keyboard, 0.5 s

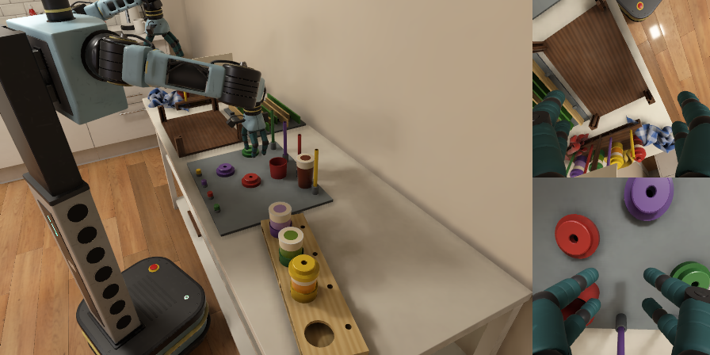R -66 610 1105, 0 100 -1, -42 1 91, 45, tips 19 -31 131, 19 31 131, -19 31 131, -19 -31 131. L -409 360 1415, 0 100 5, -100 0 8, 112, tips 19 66 131, 19 -66 131, -19 -66 131, -19 66 131. Base. Camera 707, -3 55 83, 100 5 0

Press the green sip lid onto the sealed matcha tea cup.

R> a20 f23 w92 x1
